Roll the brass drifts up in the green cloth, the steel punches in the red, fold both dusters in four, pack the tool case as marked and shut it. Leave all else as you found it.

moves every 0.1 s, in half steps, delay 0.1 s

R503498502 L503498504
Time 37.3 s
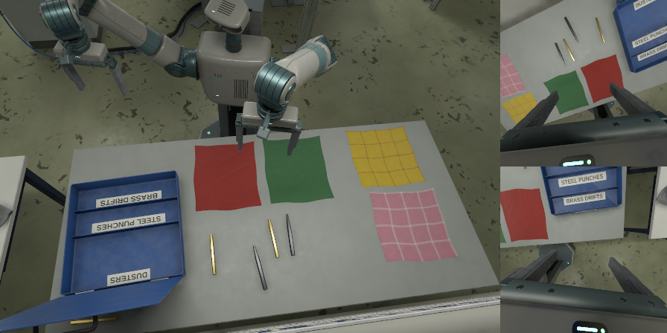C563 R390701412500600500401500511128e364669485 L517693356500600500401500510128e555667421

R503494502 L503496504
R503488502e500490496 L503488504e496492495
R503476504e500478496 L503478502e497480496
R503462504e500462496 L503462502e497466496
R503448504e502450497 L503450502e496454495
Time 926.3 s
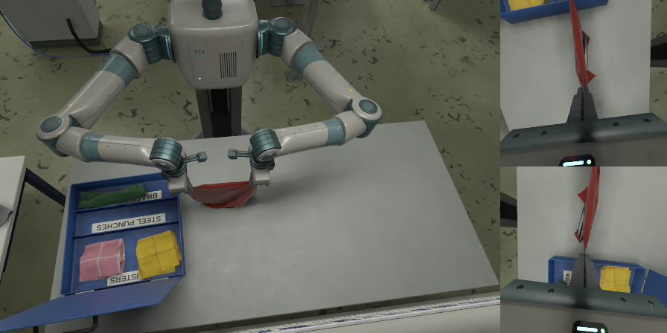C563 R457748349507600504512503401002e371695368 L511748355492600502487497599002e592694389

R496468528496500503500 L496468528
R499468527 L496468528497502498500
R497468526496500503500 L497468526
R498466524 L498466524497502498500
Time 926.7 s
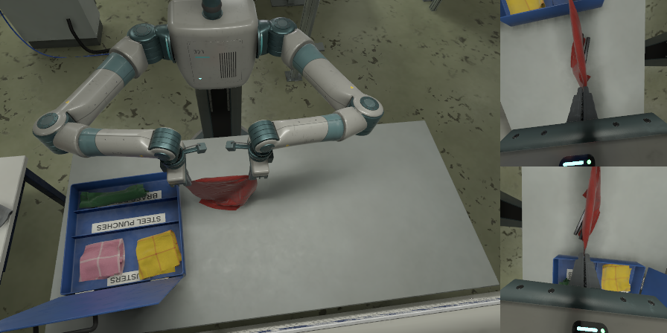C563 R456743352506600502512502401002e370692368 L511743359493600501487498599002e592691389

R499464522496500503500 L499466522
R498462520 L498462520497500496500
R499460518e501472503 L497460517
R498456515 L498456515
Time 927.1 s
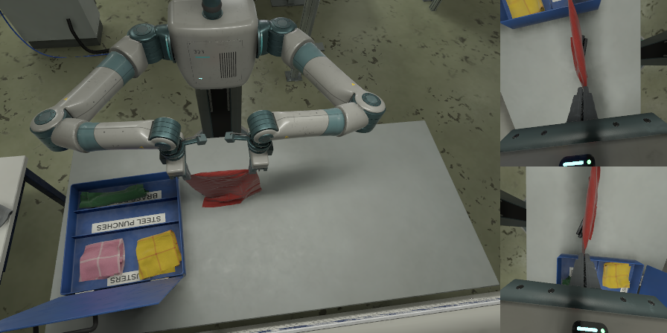C563 R456738355505600501512500401002e370688369 L510738362495600500488499599002e592687390

R498454512 L499456513e496474503
R500452509 L500452509e498470503
R502452505 L502452505
R501454503 L501452503
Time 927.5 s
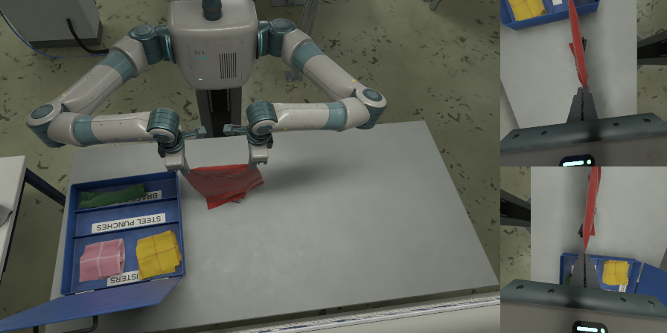C563 R456732357505600501512500401002e371684369 L510731363495600500488500599002e592683390

R501454503 L501452503
R498454503 L501454503e496460507
R498452503e502460508 L501452503e498448512
R500450504e500448512 L501452503e499448513
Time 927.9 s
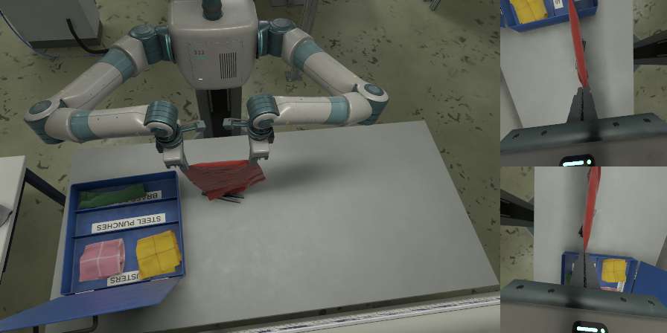C563 R456725357505600501512500401002e372679370 L510724363495600500488500599002e591677391

R501452503e500448512 L501452503e496456511
R501452503498500499500 L501452503
R501454503 L501454503
R499460502 L501460503
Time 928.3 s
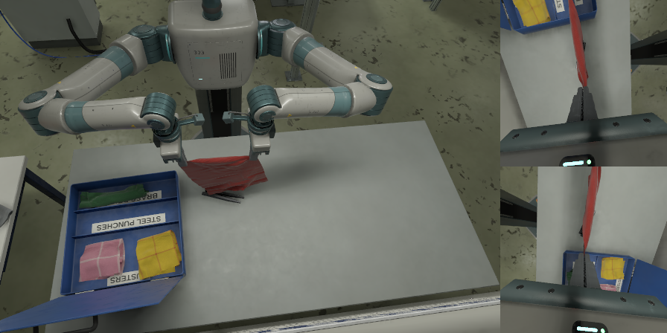C563 R456718357505600501512500401002e372672371 L510717363495600500488500599002e591670393

R499468502 L501468503
R501478503
hold
hold
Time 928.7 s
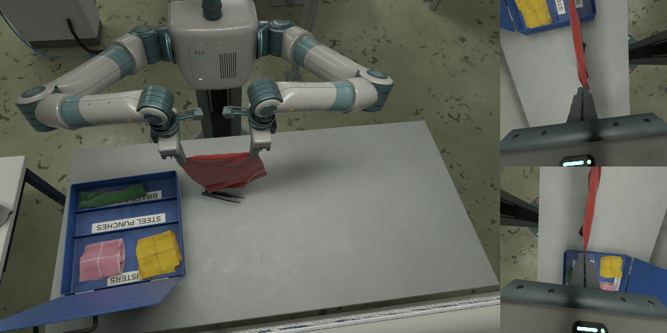C563 R455713357506600500512500401002e372670372 L511713363495600500488500599002e590668393

hold
hold
hold
hold
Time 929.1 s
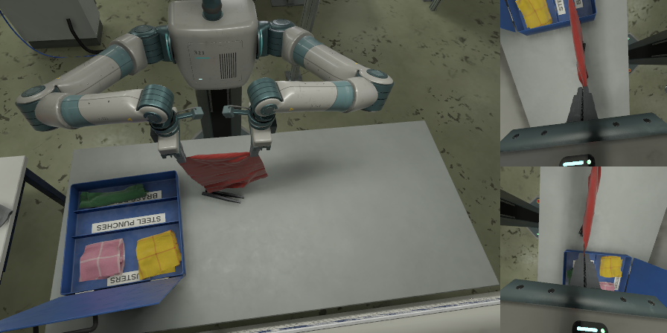C563 R456713357506600500512500401002e372670372 L511713363495600500488500599002e590668393

hold
R504498484497500501500 L506496485497502501500
R512498463496500500500 L513496464494502499500
R522496432491500500500 L523494435489500499500
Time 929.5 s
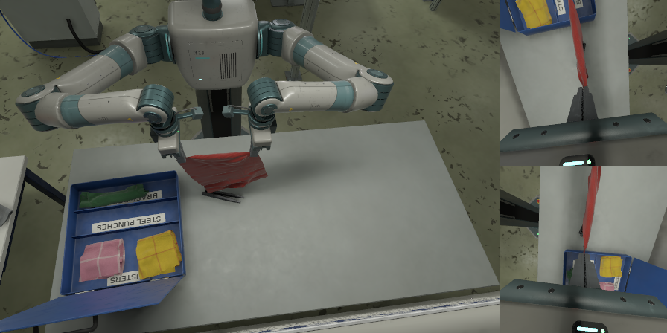C563 R456713356506600500512499401002e373670371 L511713363495600499488500599002e590668393

R531496412487500499500 L531494412487500499500
R535494396483500497500 L534494398485500498500
R538492391483500497500e549498482 L538494391483500497500
R537492388483500497500e551496483 L539494389483500497500
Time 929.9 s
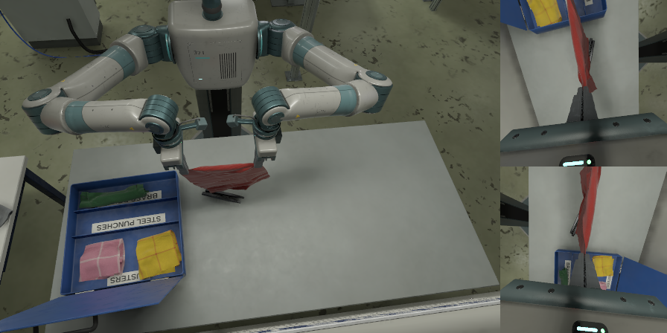C563 R460712343506600495512494401002e379670369 L515712349495600494488506599002e589670392

R537492388482500499500 L537492388480500498500
R537492388480500498500 L537492388480500498500
R537492388480500498500 L539492389480500498500e484504489
R537492388480500498500 L539494389483500497500e479500488
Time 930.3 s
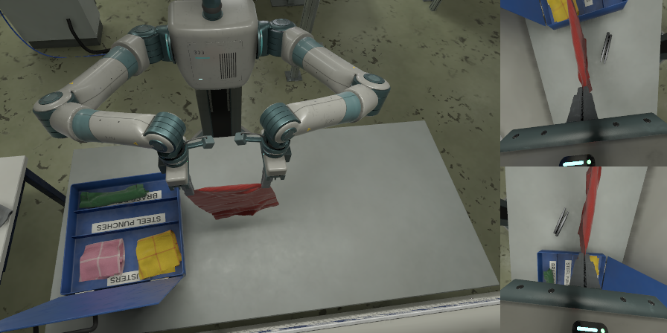C563 R466711326507599487512486402002e388670366 L520711332496599485488514598002e588671391

R536494387480500498500 L537494388483500497500
R535496391483500497500 L535496391483500497500
R532500394483500497500 L531498396483500497500
R529504399483500497500 L531504400483500497500
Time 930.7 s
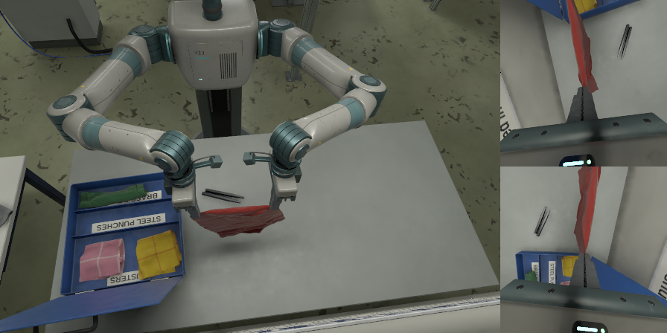C563 R471711309508597479512478403002e397670364 L526711315497597478488522597002e584671389

R527508403483500497500e559508489 L527506403483500497500
R526510404483500497500 L526508404483500497500
R525510406483500497500 L523510405483500497500
R525510406483500497500 L522510407485500498500
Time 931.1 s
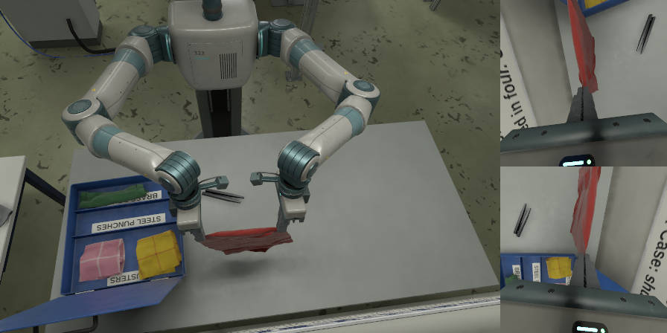C563 R475712293509596472512471405002e405671362 L530712300498596471489529595002e579673386

R525510406485500498500 L525512406485500498500
R523512405485500498500 L525512406485500498500e449512476
R524514408485500498500 L525514411483500497500
R521522422485500498500 L520522424
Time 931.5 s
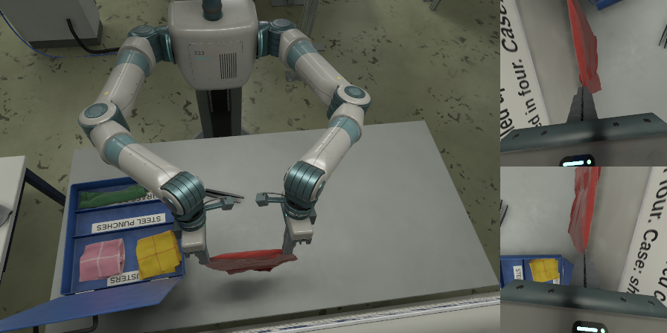C563 R479714279510593466512465407002e416673361 L534714285498593464489535593002e573675382

R515532440 L514532442489500499500
R509542464 L507542463
R504550481 L505550480
R501556498 L502554497
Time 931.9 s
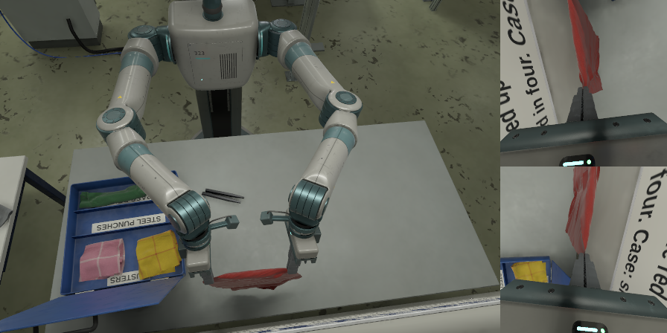C563 R482719269510592461511460409002e422677361 L536719276499592460489540591002e569678380

R498558512500500500500e486532492 L498558512500500500500
R495562529503500499500e470532492 L495560529503500499500
R492560543504500500500 L493560544504500500500
R492560555507500499500 L492562555508500502500
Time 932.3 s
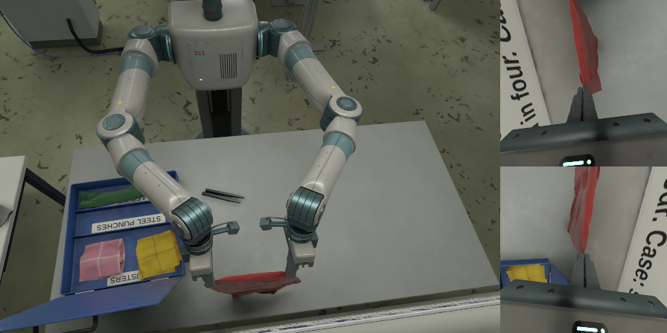C563 R482729271510592461511460409002e417682360 L536728277499592460489540591002e574683381

R491560561509500500500 L491560561509500500500
R492560564511500501500 L490560563511500501500e531526510
R492560564511500501500 L492560564509500500500
R489560565509500500500 L492558564509500500500
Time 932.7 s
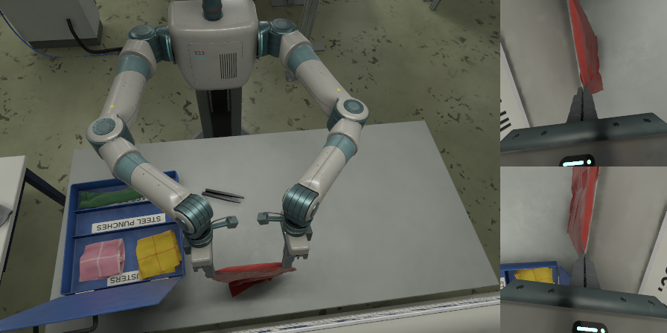C563 R481738279509593465511464407002e410686359 L535738286499593464489536593002e580688383

R489560565509500500500 L492558564508500502500
R490558563509500500500 L492558564510500503500
R492558564509500500500e476530498 L492560564510500503500
R492560564509500500500e475530500 L492558564509500500500
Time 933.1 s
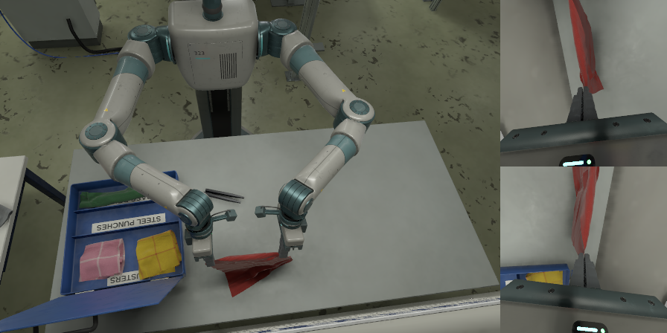C563 R479747288509595469511468406002e403691359 L534747295498595468489532594002e586692386

R492558564509500500500e474526501 L493560562509500500500
R492560564509500500500 L490560563509500500500
R490558563511500501500 L490558563509500500500
R490556563511498501500 L492558564511500501500
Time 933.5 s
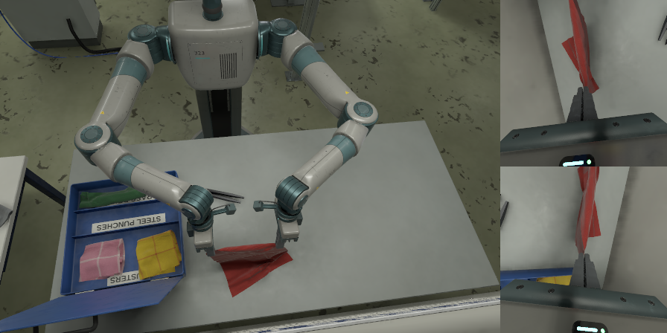C563 R478757298509596473511472405002e398695359 L533756304498596472488528595002e591697388

R490556563511498501500 L493556562511502501500
R491556561511500501500 L493554562511500501500
R491554561511500501500 L493554562511500501500
R491552561511500501500 L491552561511500501500
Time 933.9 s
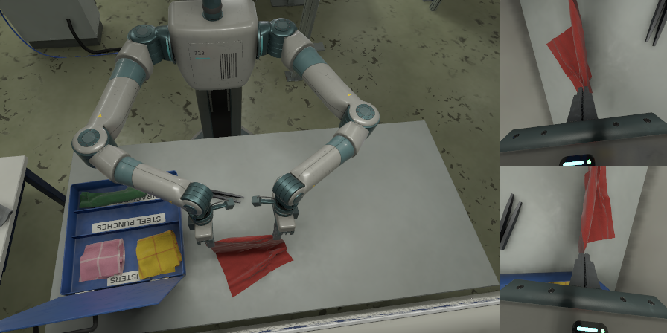C563 R477765307508597478512477403002e395700360 L532765313497597477488523597002e594701390

R491552561511500501500 L491552561511500501500e511526509
R491552561511500501500 L491552561511500501500e510524508
R491552561511500501500 L491552561511500501500
R493552562512500502500 L491552561511500501500
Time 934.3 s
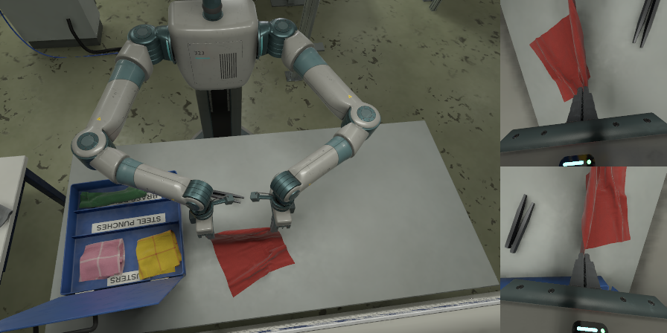C563 R476773315507598483512483402002e392704361 L531773322497598482488518598002e596705392

R491552561511500501500 L491552561512500502500
R491552561512500502500 L494552561512500502500
R491552561511500501500e491526504 L494550561512500502500
R493546558511500501500e494522503 L493548558511500501500
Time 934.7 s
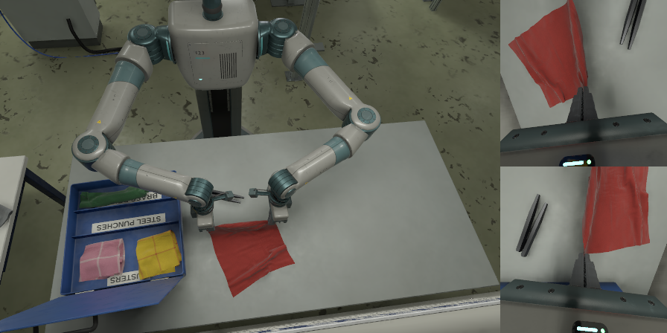C563 R475782324506599489512488401002e391709361 L530781331496599488488512599002e598709394

R492542555511500501500e493526505 L492542555511500501500
R492536551511500501500e495526504 L492534551511500501500
R492530548511500501500e495524504 L493530549511502501500
R493526544511500501500e498522503 L493526544511500501500
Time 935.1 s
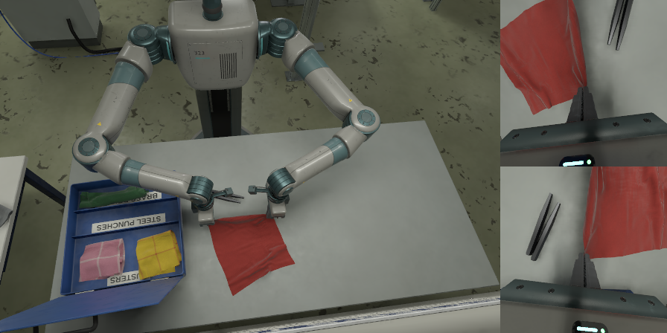C563 R474788332506600494512494401002e389712362 L529788339495600493488506599002e600713395

R494522543511500501500e498520503 L494522543509500500500
R496518537509500500500e499514502 L496518537509500500500
R497512530506500501500 L495514529
R496508519504500500500 L498508520
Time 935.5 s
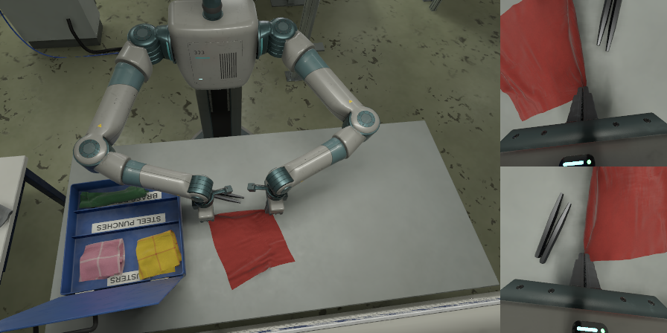C563 R473792338505600499512499401002e388714363 L528792345495600498488502599002e600715396

hold
R497500505
hold
hold
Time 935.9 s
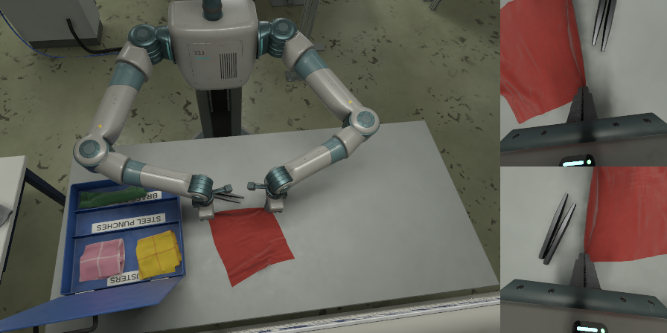C563 R473793340505600501512500401002e388715363 L528793347494600499488500599002e601715396

hold
R499482502 L498486503
R500466504 L498474503
R500440504 L498456503
R499422506 L497442505
R499408506 L497434505
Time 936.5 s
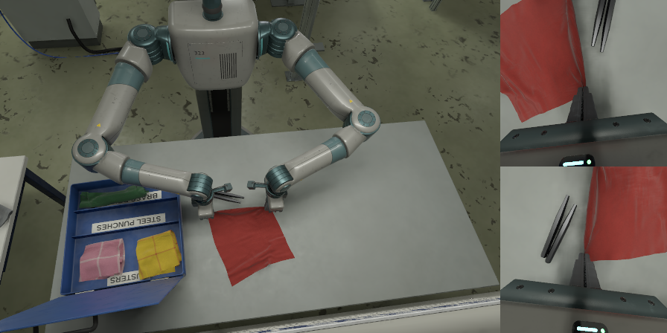C563 R473788340505600501512500401002e388711362 L528789347494600499488501599002e601713396

R499404506 L497430505503500499500e500462496
R499402506 L498428503e498460495
R499402506 L497428505e498458495
R497404505 L497428505
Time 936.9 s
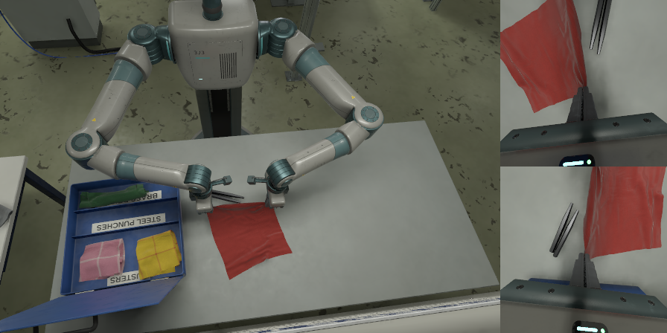C563 R473774341505600500512500401002e387703362 L528779347495600499488500599002e601707396

R499402506 L498428508
R499404506 L497428505
R499406506e504446500 L499428506
R499408506e506446501 L500430504
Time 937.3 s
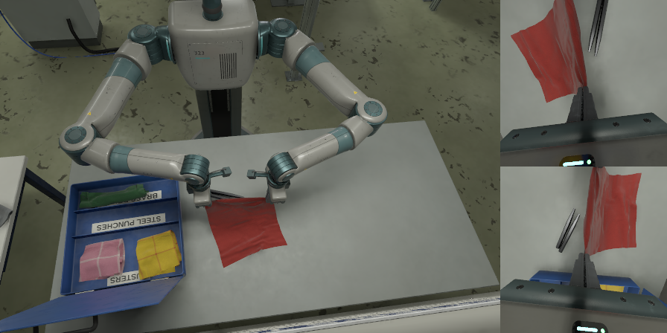C563 R473759341505600501512500401002e387696362 L527768348495600500488500599002e601701395

R498412503e505446503 L500430504
R498414503 L500430504
R500414504 L497430505
R499414506 L497430505
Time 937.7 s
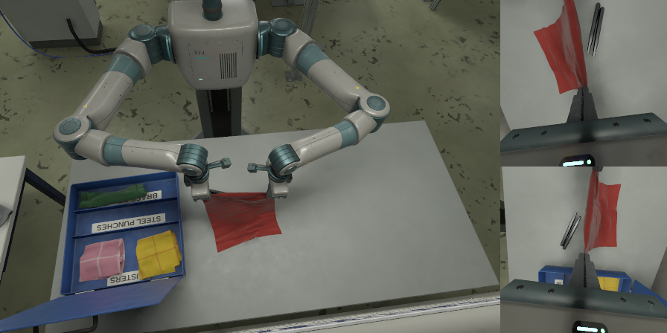C563 R473746341505600501512500401002e387687363 L527758348495600500488500599002e601696396

R499414506 L497432505
R499416506 L500430504
R497414505 L500430504e494460499
R499414506 L500430504
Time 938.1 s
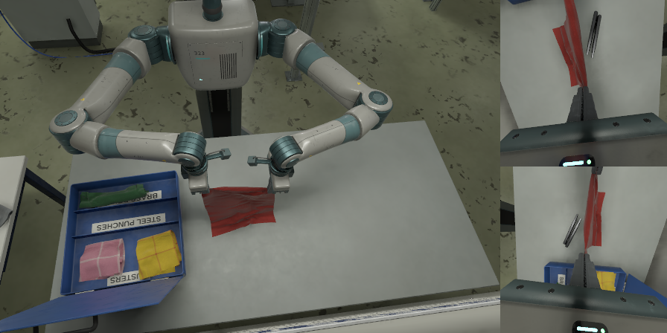C563 R473733342505600501512500401002e389681363 L527748348495600500488500599002e601690395

R497416505 L500432504
R499426506 L499444506
R499442506497500501500 L500458504498500499500
R500474504496500500500 L500484504497500498500
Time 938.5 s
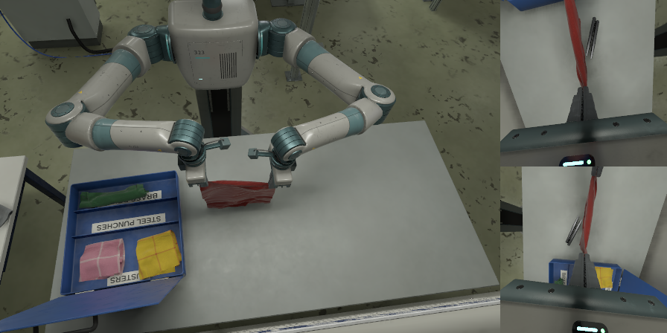C563 R473722343505600501512500401002e390674364 L527738349495600500488500599002e600685396

R499502502 L501508503
R498524499496500500500 L500526500496500500500
R498536495496500500500 L500538496496500500500
R500544484494500499500 L502546485494500499500
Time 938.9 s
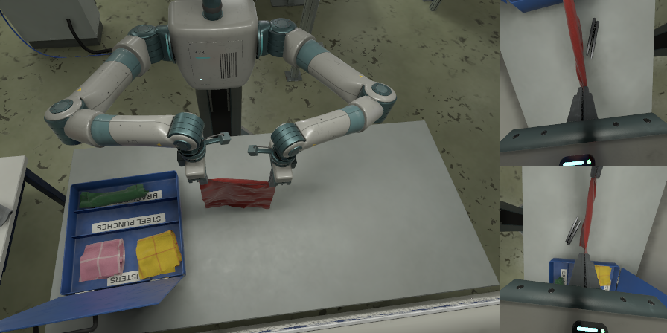C563 R473721342505600498512498401002e389675364 L527739349495600498488502599002e601686396

R502550471491500500500 L504552472492500498500
R505552459489500499500e498530495 L505554459489500499500
R505554450489500499500e503526495 L507554451488500498500
R505552446488500498500e504528493 L507554447488500498500e489526491
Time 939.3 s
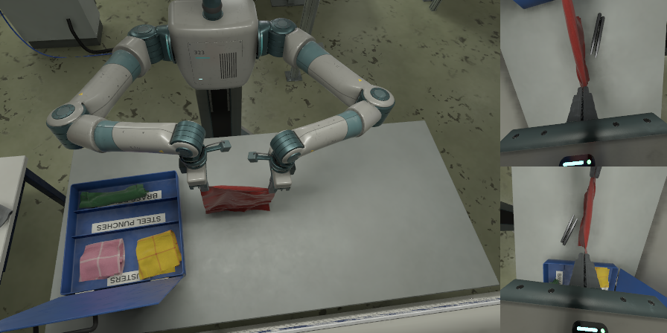C563 R473729338506600494512494401002e389679363 L528746344495600494488505599002e601691395

R505552446489500499500 L508552445488500498500
R505552446488500498500 L508552445488500498500
R503550445488500498500 L508552445488500498500
R506550444488500498500 L508552445488500498500
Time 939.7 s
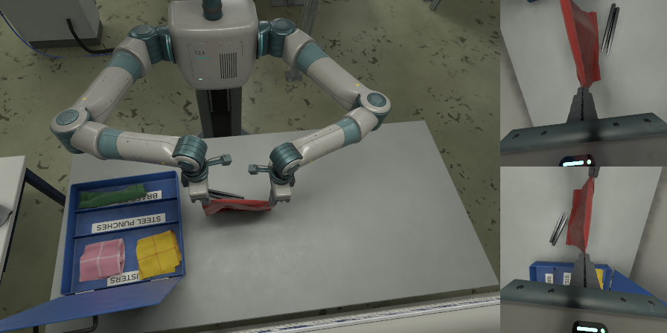C563 R474737329507599489512488401002e390684362 L529755336496599488488511599002e599695394

R506552444487500499500 L506552444488500498500
R506552444487500499500 L506552444488500498500
R505552446487500499500 L506552444488500498500
R505550446488500498500 L507552447488500498500
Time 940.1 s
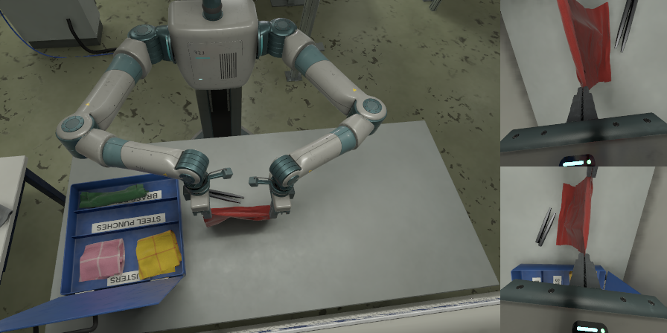C563 R475746321507598483512482402002e391689361 L530763327497598482488517598002e597700392

R503550445489502499500 L507552447488500498500
R505552446489500499500 L509550448489500499500
R505552446489500499500 L506550448489500499500
R507554447488500498500e514530496 L507550447489500499500
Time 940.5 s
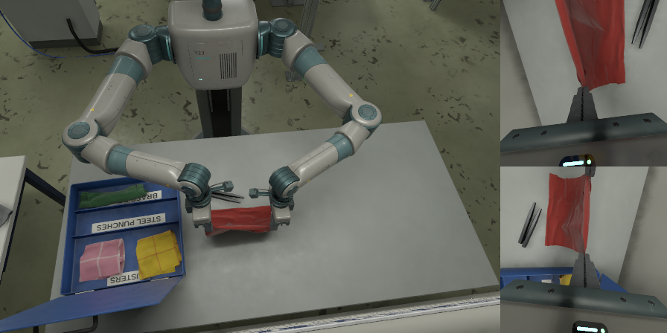C563 R476753312508597478512477403002e393694361 L531771319498597477489523597002e595705391

R505552446488500498500 L506552448488500498500
R504552447488500498500 L506552448488500498500e479528488
R504552447488500498500 L506550448488500498500
R504552447487500499500 L507550447488500498500
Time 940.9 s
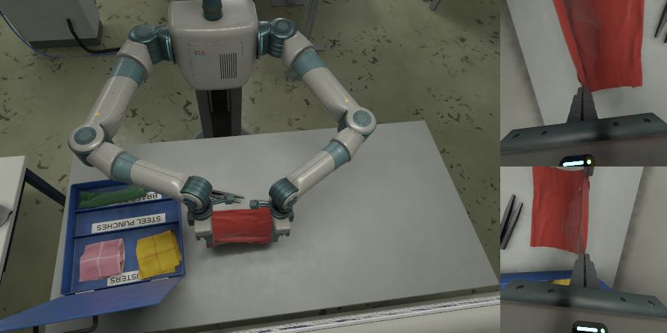C563 R477762303509596472512471405002e395698360 L532779310498596472489528595002e593709390

R505552446487500499500 L507550447488500498500
R505552446487500499500 L509550448487500499500
R507552447489500499500 L508548449488500498500
R505548450489500499500 L506540460489500499500
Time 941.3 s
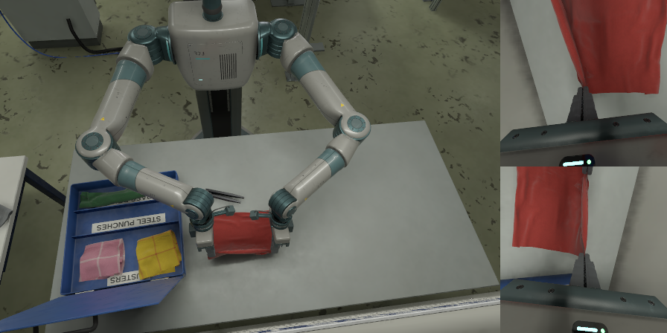C563 R478770295509594467512466407002e398704359 L533787302499594466489534594002e590714388

R504546452 L504526472
R505542455492500498500 L502514485494500499500
R506540457494500499500 L499506493494500499500
R506540457 L500502496
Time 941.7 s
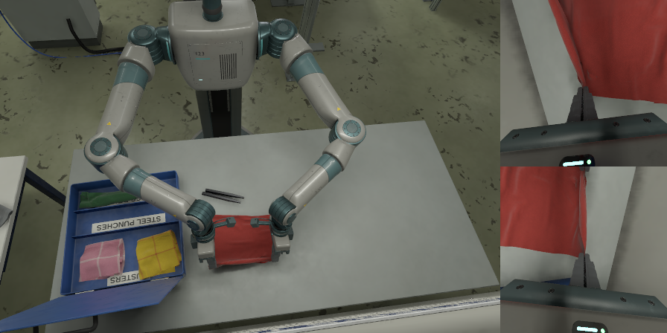C563 R479778287510593463511462408002e402709359 L533792297499593462489537592002e588716388

R504540456494500499500 L500502496496500500500
R505542455e544526499 L500502496496500500500
R505542455494500499500 L499502497496500500500
R505540455 L499500497496500500500
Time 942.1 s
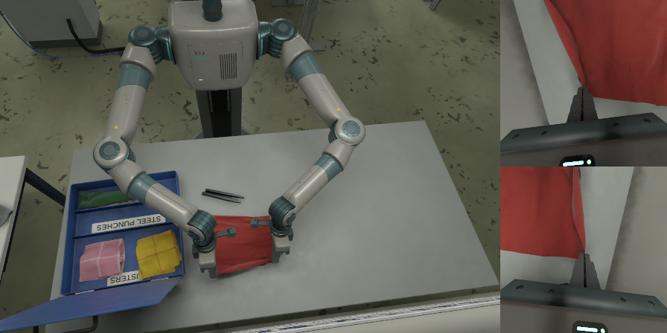C563 R480784280510592461511460409002e407712359 L534792296500592460489539591002e588717388

R506540457496500500500 L499500497496500500500
R503534465496500500500 L501500498496500500500
R504526472
R501514482 L500500500
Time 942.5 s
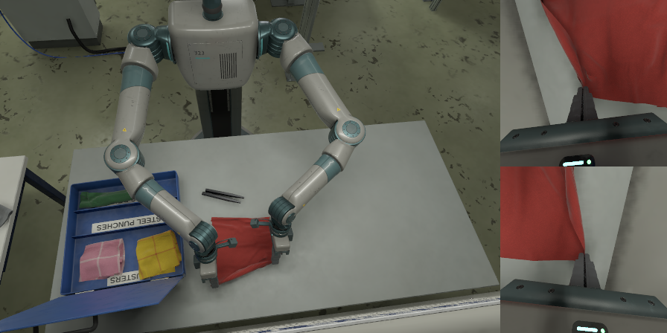C563 R481791274510591460511459409002e413716359 L534793295500591458489541590002e588717388

hold
hold
hold
hold
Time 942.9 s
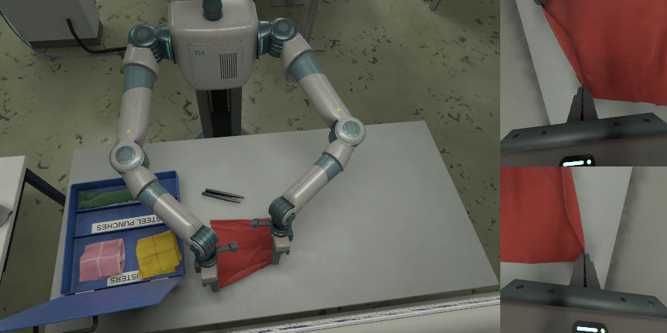C563 R481792272510591459511458410002e415717359 L534793295499591458489542590002e588717388

R498498503498502499500
hold
hold
hold
hold
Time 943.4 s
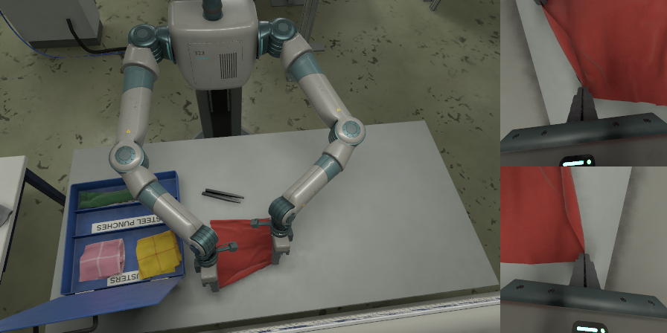C563 R481792272510590459510458410002e414717359 L534793295500591458489542590002e588717388

hold
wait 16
R499498502500500500510 L499498502500500500510
R499498502500500500508 L499498502500500500508
hold
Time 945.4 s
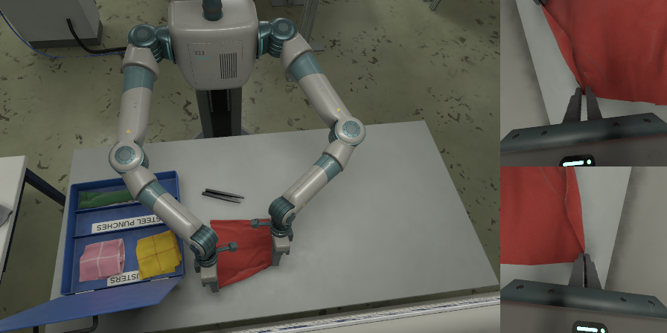C563 R481792272510591459510458410009e414717359 L534793295500591458489542590009e588717388

R498498503
R498496503500500500511 L498496503498500499511
hold
hold
